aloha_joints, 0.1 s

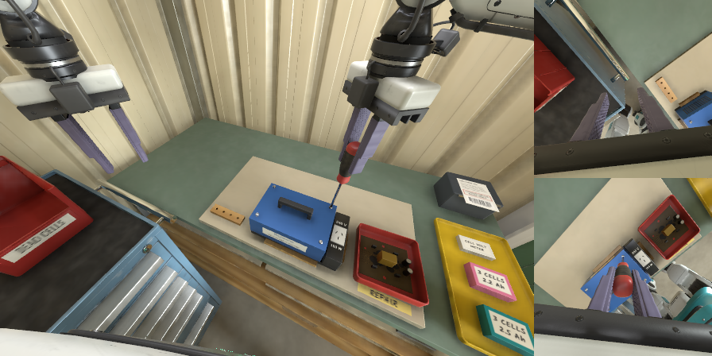R joints 116 29 -94 91 -68 98 -48, 456 -122 261, 0 0 -100, -93 -36 0, 29. L joints 119 67 -94 106 -73 108 83, 400 350 256, 0 0 -100, 68 -74 0, 53. Torso joints 376. Base. Head 8 45. Camera 150 11 498, 70 10 -71, 14 -99 0
[2.072, 1.174, -1.646, 1.843, -1.274, 1.886, 1.450, 0.42, 2.020, 0.514, -1.647, 1.593, -1.178, 1.706, -0.845, 0.22, 0.376, 0.000, 0.000, 0.000, 0.138, 0.787]

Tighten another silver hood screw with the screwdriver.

[2.071, 1.173, -1.647, 1.841, -1.275, 1.885, 1.449, 0.42, 2.060, 0.509, -1.716, 1.594, -1.138, 1.664, -0.348, 0.00, 0.376, 0.000, 0.000, 0.000, 0.139, 0.787]
